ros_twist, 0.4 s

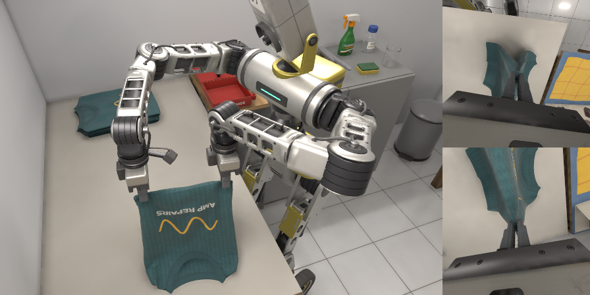R 533 -30 1056, 2 3 -100, 48 88 3, 7. L 345 72 1056, 2 3 -100, 48 88 3, 7. Base. Camera 750 537 1748, -47 -56 -68, -76 65 -1

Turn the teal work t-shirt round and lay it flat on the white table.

right_twist: {linear: {x: 0.019, y: 0.033, z: 0.129}, angular: {x: 0.14, y: -0.06, z: 0.00}}
right_gripper: {position: 0.008}
left_twist: {linear: {x: 0.020, y: 0.034, z: 0.130}, angular: {x: 0.14, y: -0.07, z: 0.00}}
left_gripper: {position: 0.008}
cmd_vel: {linear: {x: 0.000, y: 0.000}, angular: {z: 0.000}}
